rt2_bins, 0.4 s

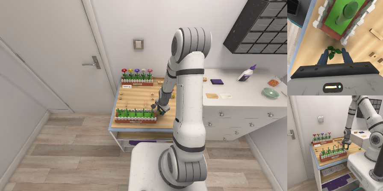R 437 29 55, 0 0 -100, 78 62 0, 44. Base. Head 2 51. Camera 0 152 793, 63 2 -78, 3 -100 0

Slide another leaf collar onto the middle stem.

0 128 133 169 128 129 80 160 128 128 128 128 128
